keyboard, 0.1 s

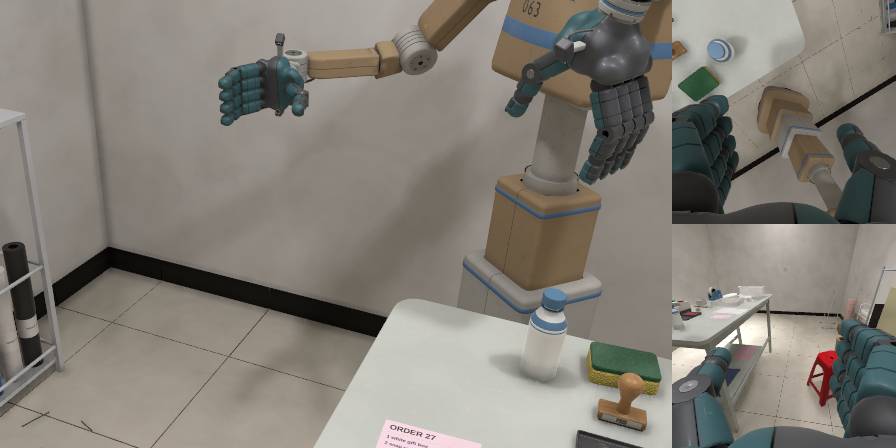R -138 449 1459, -20 8 -98, -98 1 21, 139, tips 0 -84 181, 43 80 184, 14 80 184, -14 80 184, -43 80 184. L 349 308 951, -14 97 22, -65 -26 72, 138, tips 0 85 181, 43 -79 184, 14 -79 184, -14 -79 184, -43 -79 184. Camera 638, 2 45 89, 100 -5 0

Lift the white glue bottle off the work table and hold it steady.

R> d3 f2 s13 q1 x18 thumb 0 3 0 index 0 -2 -1 middle 0 -2 -1 ring 0 -2 -1 little 0 -2 -1 L> a9 f10 s6 i6 q8 j3 x19 thumb 0 -3 1 index 0 3 0 middle 0 3 0 ring 0 3 0 little 0 3 0
